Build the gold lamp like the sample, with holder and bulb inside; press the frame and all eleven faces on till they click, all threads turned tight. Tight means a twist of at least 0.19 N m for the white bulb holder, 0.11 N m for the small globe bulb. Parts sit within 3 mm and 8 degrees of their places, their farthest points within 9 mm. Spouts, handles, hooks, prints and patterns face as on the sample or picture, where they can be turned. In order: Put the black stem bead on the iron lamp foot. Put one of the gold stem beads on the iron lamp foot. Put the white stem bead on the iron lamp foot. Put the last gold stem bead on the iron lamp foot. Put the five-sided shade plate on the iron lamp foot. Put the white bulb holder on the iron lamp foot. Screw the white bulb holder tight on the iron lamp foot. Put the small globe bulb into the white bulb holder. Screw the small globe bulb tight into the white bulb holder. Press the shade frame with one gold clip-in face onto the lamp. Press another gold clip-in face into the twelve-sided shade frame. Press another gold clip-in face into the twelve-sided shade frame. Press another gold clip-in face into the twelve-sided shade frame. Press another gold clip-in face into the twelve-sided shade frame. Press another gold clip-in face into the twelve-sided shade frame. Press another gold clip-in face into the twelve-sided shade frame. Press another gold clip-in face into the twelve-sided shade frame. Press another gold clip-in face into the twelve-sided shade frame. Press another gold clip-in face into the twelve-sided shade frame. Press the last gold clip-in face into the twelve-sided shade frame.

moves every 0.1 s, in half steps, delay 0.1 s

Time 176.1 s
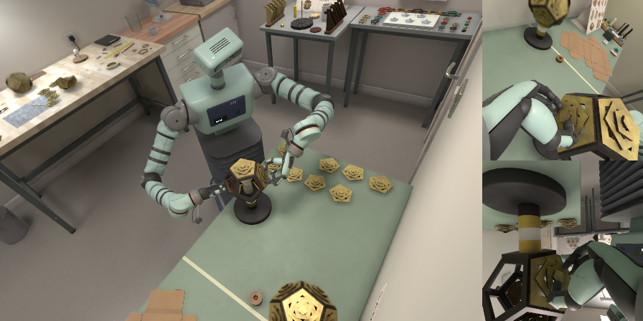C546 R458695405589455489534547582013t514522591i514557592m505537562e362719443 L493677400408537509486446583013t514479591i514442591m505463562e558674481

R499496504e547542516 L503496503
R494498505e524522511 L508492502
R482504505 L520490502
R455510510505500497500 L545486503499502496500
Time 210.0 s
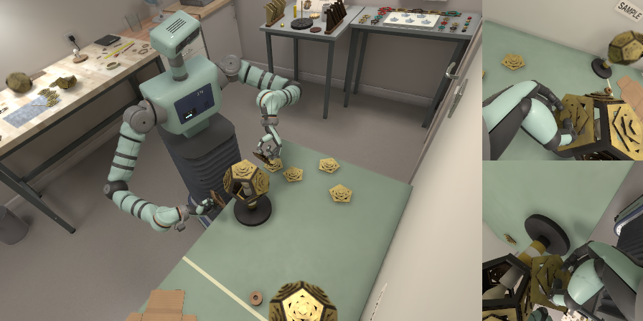C546 R444705395583462542532592521008t515524591i515553592m505538556e339698418 L494674418436544438426445538008t514476590i515447591m505464557e531675515

R551478432475482470500
R561472455480486477500
R549474483486490485500
R530480505490496493500
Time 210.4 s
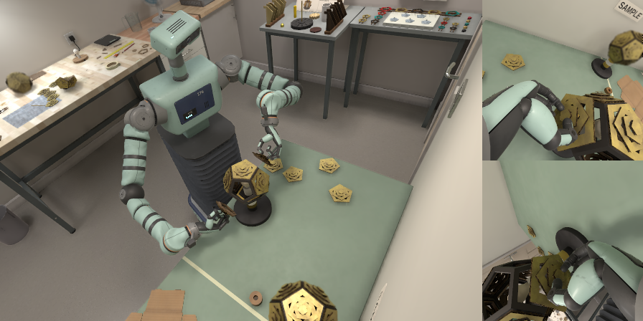C546 R455700382566454559549586512008t515524591i515553592m505538556e360696408 L494674417436544438426445538008t514476590i515447591m505464557e531675515

R512488510495498496500
R503494505498500499500
hold
hold
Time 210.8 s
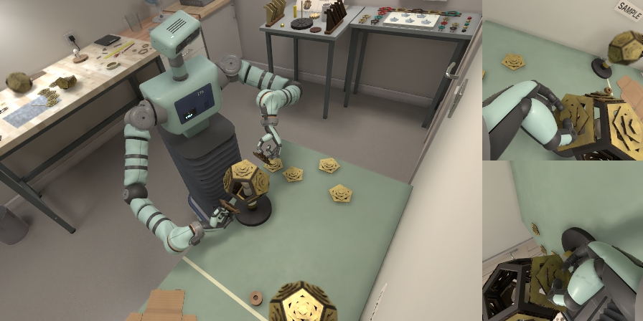C546 R458699382565455561551586510008t515524591i515553592m505538556e364695407 L494674418436544438426445538008t514476590i515447591m505464557e531675515

hold
R499496504
L501496504
L501498504
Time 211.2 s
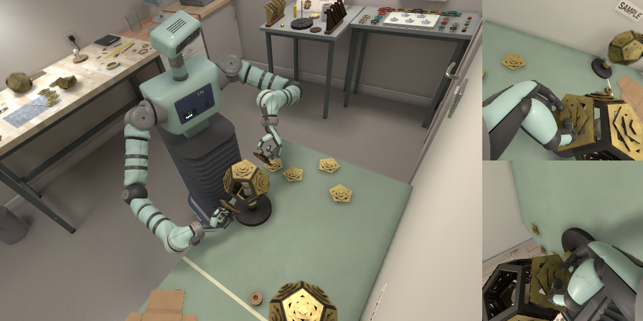C546 R458699382565455561551586510008t515524591i515553592m505538556e364695407 L494674418435544438426445538008t514476590i515447591m505464557e531675515

L501498504
hold
hold
hold
R502494509500502500500 L494500498
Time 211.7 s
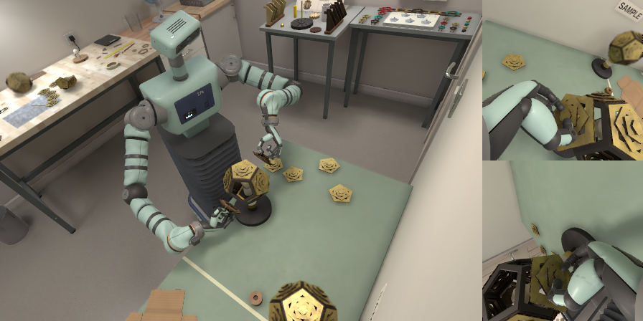C546 R458699382565455561551586510008t515524591i515553592m505538556e364695407 L494674418435544438426445538008t514476590i515447591m505464557e531675515

R506490514498504499500 L492502493498502501500
R511486520498506501500 L487504488
R516484525497506503500 L484508485497500503500
R514486523498504501500 L484508485497500503500e484522483
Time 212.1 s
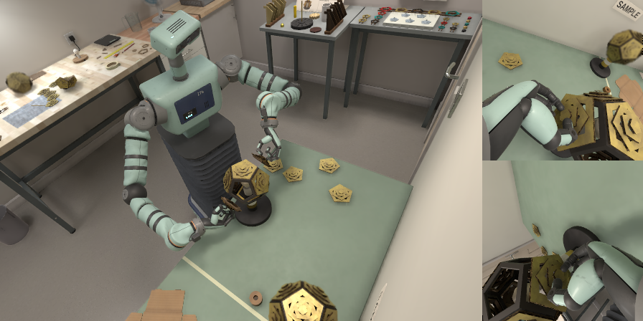C546 R459698385567456560550586507008t515524591i515553592m505538556e362696408 L492675416435543438426445539008t514476590i515447591m505464557e530676514

R511488518498502499500 L488506490
R509490513 L490504493
R507490510 L492502493498500499500
R509490511t500504499i501496498 L489504495
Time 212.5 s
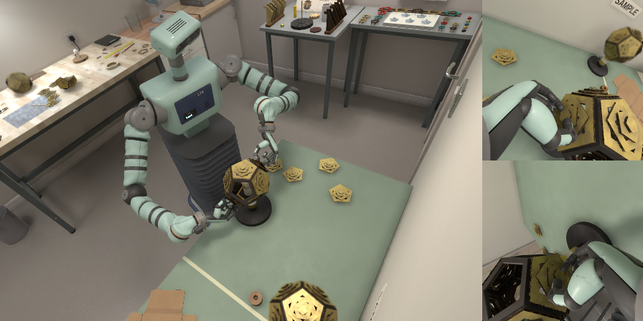C546 R462696388568457559550586505008t515524591i515553592m505538556e362697409 L489677413434542437427444540008t514476590i515447591m505464557e528679511

R509490511 L489504495
R509490511 L489504495
R511490514500500500500 L490504493
L489504495
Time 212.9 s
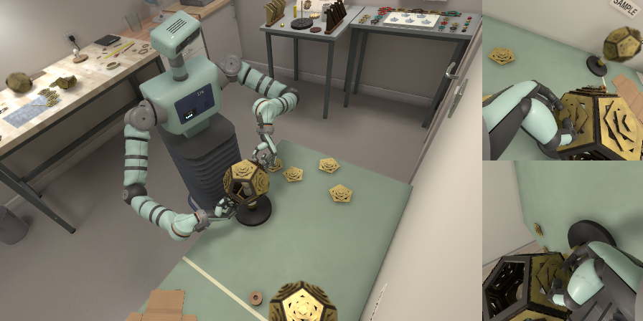C546 R463695389569457559550587505009t516524590i515553591m505538556e362697409 L488678412434541437427445540008t515476590i515446590m505464557e527679510

L489504495
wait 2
R508490515500504500500t499505499i500493498 L492504493500506500500t500496499i501506499m500499498
R508490517500510500500t500506499i501493498m500500498 L495504490500512500500t500495499i501507499
R505490520498514499500 L496504486501518502500m500500498
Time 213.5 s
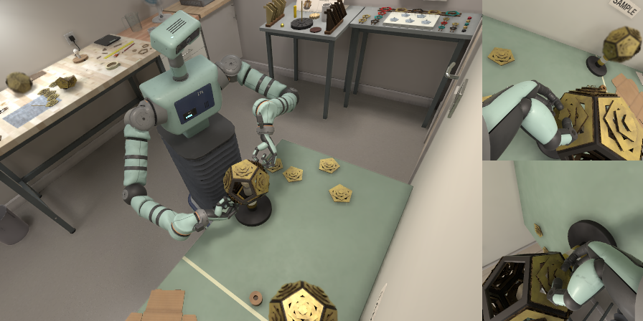C546 R463695390570457557550587504009t516524590i515553591m505538556e361698409 L489678412434542438427445541008t515475589i515446590m505463556e527680510

R502492523498520499500m500500498 L496504484501522502500m500500498
R500492527500526500500 L497504480500528500500
R500492529500532500500 L498504479500534500500
R499492531500534500500 L496504478500536500500
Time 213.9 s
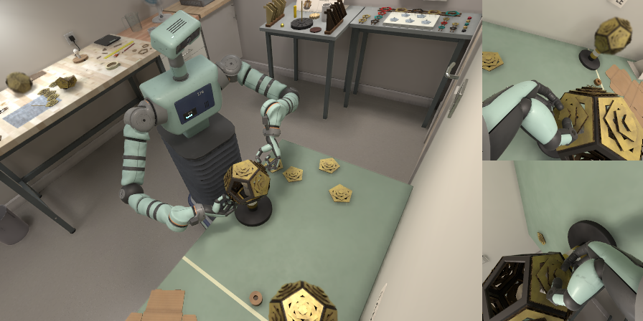C546 R462695392578457546550587496009t516524590i515553591m505538553e354702414 L491678409425542449435445552008t515476589i515446590m505463554e527679509

R502492530500532500500 L494504477500534500500
R505492526500528500500e481512522 L492504479499530502500
R505492524500524500500 L489504482499526502500
R506490521500518500500 L487504488500520500500
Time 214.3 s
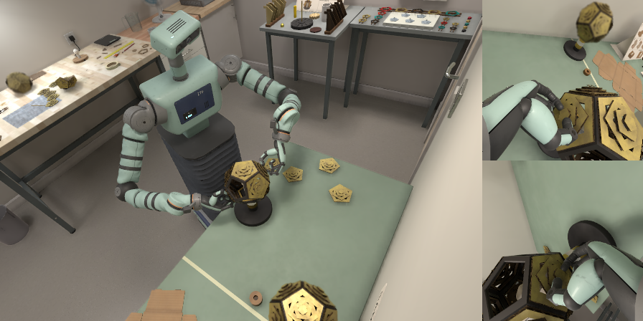C546 R460695395587458525547587484009t516524590i515553591m505538553e346705421 L492678406414541469449444566008t515476589i515446590m505463553e525676504

R508490515500512500500 L486504492500516500500
hold
R512490508
hold
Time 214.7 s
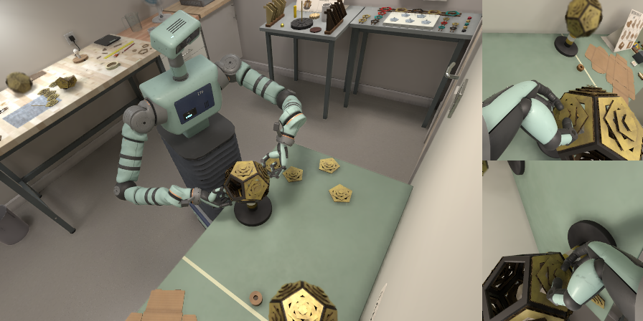C546 R460695397589457516545587480009t516524589i515553591m505538553e343706423 L493678404412541478457445571008t515476589i515447590m505463553e523675500

hold
R503494505t499505499i500494498 L491500502t500496499i501505499
R497498503t500502500i500498500 L499496504t500499500i500502500
R496498501t500499500i500501500 L501496504t500501500i500499500
Rt500498500 Li500498499
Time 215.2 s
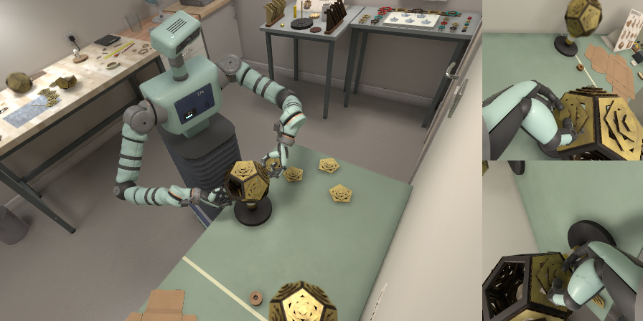C546 R460695397589457517546587480008t516524590i515553592m505538553e343706423 L493678404411541479457444571008t515476590i515447591m505463553e523675500

Rt500497499i500502499 Lt500502500
R499498504t500498500i500502500 L501496502
R493502502i500503500m500499502 L507492504i500498501m500501503
R485504500t499500501m500500505 L515490506501500498500i499498501m500501506
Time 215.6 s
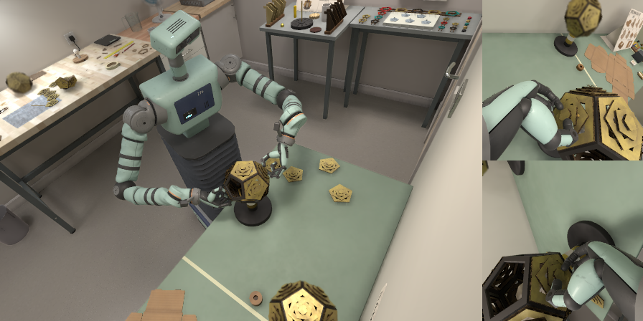C546 R459695397589457517545587480012t516522589i515555591m505538553e343706424 L493678404411541479457444571011t515477590i515445590m505463553e523675500

R465512500498498501500i499502500m500499506 L539486516499502496500t499501500i499498501m500501506
R446516507493496502500t499499500m500500505 L562486529500504492500m500500505
R453500539488492507500t499499500m500500504 L579504544499508481500i500499501m500499504
R471482571480486511500m500500503 L587524552500510473500
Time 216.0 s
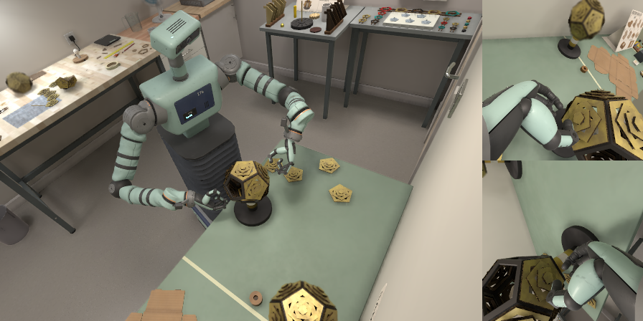C546 R452698397589459519545587478013t515522590i514557591m505537559e336705427 L502676407413544480456446572012t514478590i514443591m505464560e526672503

R493472588473480515500 L586534554500514465500
R511466591468476518500 L579536552500516458500e514506531
R522466583465472519500 L569536549499516454500
R527470572461472520500 L564536546499518452500
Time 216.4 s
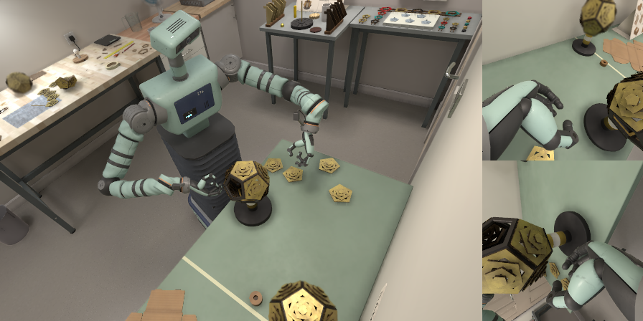C546 R449694415589474537539586467013t514521590i514558591m505537562e330696423 L521684419425565488451459577013t514479590i514442592m505463562e530672511

R531474565456472521500 L560534545499520452500
R533478560456470521500 L556536543500520450500
R534480554456470521500 L557538546500518450500
R535482550455472520500 L561540547499518452500
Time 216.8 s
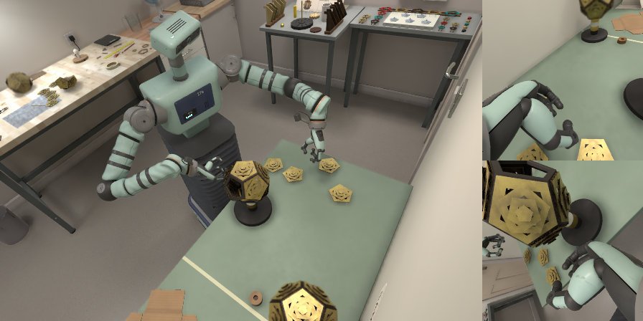C546 R456690430580503560535578449013t514521590i514558591m505537562e341687409 L536693429454589496451478584013t514479590i514442592m505463562e533674519

R538486549454472522500 L563546549500516456500
R541488545454472522500 L566552553501514461500
R544492542452472521500 L567558551499512466500
R545496540452472521500 L561558547499510475500
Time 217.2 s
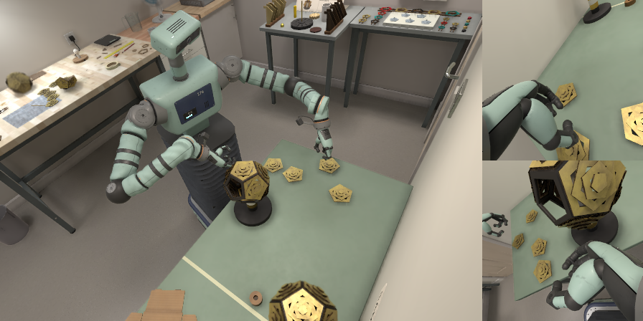C546 R464688441563538568536563431013t514521590i514558591m505537562e363675397 L551704439486599500457494590013t514479590i514442592m505463562e534679531

R547498539453474520500 L540546533501508484500
R548502535453474520500 L516530515501504490500
R551506532453476520500 L503514505
R554512530453476520500
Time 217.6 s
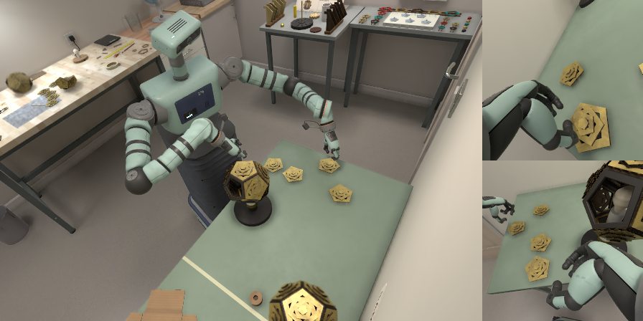C546 R474690449541570559543542420013t514521590i514558591m505537562e389660395 L562715447500600500462499593013t514479590i514442592m505463562e533684538

R556520529452476521500
R559528526453478520500
R563538520455480518500e597454566
R562548516459482519500e592456577
